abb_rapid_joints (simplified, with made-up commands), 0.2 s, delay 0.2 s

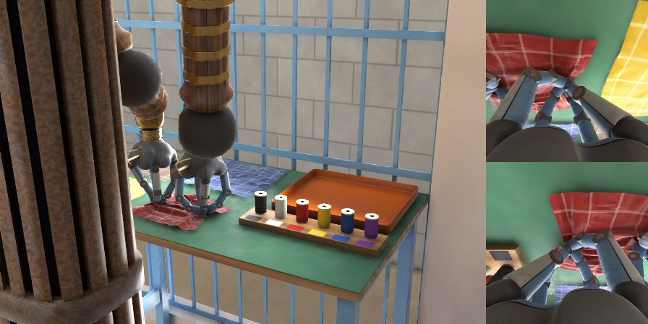R joints -48 6 10 82 -1 -87 -7, 466 72 0, 0 0 -100, 70 71 0, 0, tips 0 5 176, 15 2 169, 0 23 178, -17 1 169. L joints -83 38 125 98 -31 -76 -85, 460 233 2, 0 1 -100, -72 70 0, 0, tips 0 1 180, 15 -1 168, 7 -11 174, -11 -10 183. Torso joints 627. Base. Camera -643 -751 618, 80 50 -33, 52 -85 -2
T_ROB_R: MoveAbsJ [-48.0,5.6,9.8,81.8,-0.9,-87.2,-7.4], v10, fine, tool0;
T_ROB_R: g_MoveTo 0.0;
T_ROB_R: Set_thumb [0.0,5.4,176.3];
T_ROB_R: Set_index [15.2,1.6,168.6];
T_ROB_R: Set_middle [-0.5,23.4,177.6];
T_ROB_R: Set_ring [-17.0,1.1,168.7];
T_ROB_L: MoveAbsJ [-82.5,38.3,125.2,98.3,-31.4,-75.7,-85.2], v10, fine, tool0;
T_ROB_L: g_MoveTo 0.0;
T_ROB_L: Set_thumb [0.0,1.3,179.8];
T_ROB_L: Set_index [15.3,-0.9,168.4];
T_ROB_L: Set_middle [6.7,-11.2,174.4];
T_ROB_L: Set_ring [-10.7,-9.8,182.7];
Set_torso [627.5];
Set_base [0.0,0.0,0.0];

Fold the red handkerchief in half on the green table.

T_ROB_R: MoveAbsJ [-47.9,5.3,9.6,84.1,-0.9,-89.2,-7.3], v50, fine, tool0;
T_ROB_R: Set_thumb [0.0,25.0,162.7];
T_ROB_R: Set_index [5.4,0.3,163.1];
T_ROB_R: Set_middle [-0.5,-8.6,157.0];
T_ROB_R: Set_ring [-7.9,0.2,164.2];
T_ROB_L: MoveAbsJ [-82.8,38.8,125.0,100.0,-31.5,-77.2,-85.7], v50, fine, tool0;
T_ROB_L: g_MoveTo 0.3;
T_ROB_L: Set_thumb [0.0,-26.0,161.6];
T_ROB_L: Set_index [8.1,-0.1,163.8];
T_ROB_L: Set_middle [-0.4,13.7,156.2];
T_ROB_L: Set_ring [33.3,-0.5,150.9];
